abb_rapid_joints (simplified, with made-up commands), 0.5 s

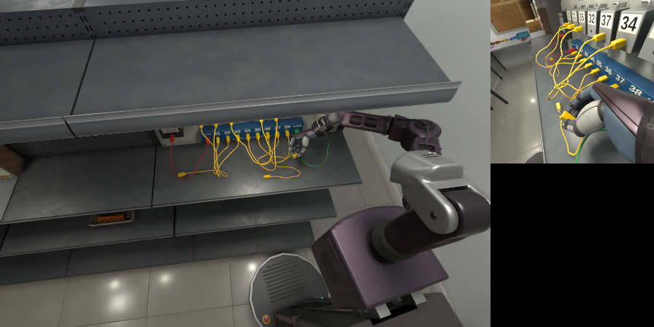R joints 78 44 -97 88 125 -48 3, 470 -60 1183, -58 43 -70, 75 62 -24, 9, tips 13 29 104, 18 52 105, 3 51 105, -11 46 102, -23 48 92. Torso joints 939. Base. Camera 33 276 2001, 48 -14 -87, -29 -96 -1
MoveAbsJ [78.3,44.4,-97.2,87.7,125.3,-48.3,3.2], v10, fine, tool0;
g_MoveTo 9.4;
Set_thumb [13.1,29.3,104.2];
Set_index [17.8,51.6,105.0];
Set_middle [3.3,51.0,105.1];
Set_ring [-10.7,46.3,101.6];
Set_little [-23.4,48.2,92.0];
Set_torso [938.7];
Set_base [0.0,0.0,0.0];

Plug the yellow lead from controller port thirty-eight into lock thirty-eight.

MoveAbsJ [81.3,54.1,-101.8,98.4,124.9,-40.1,31.1], v100, fine, tool0;
g_MoveTo 0.0;
Set_thumb [13.3,41.9,100.0];
Set_index [17.4,43.8,102.3];
Set_middle [3.3,45.8,102.7];
Set_ring [-10.5,45.4,101.2];
Set_base [0.2,0.0,0.0];
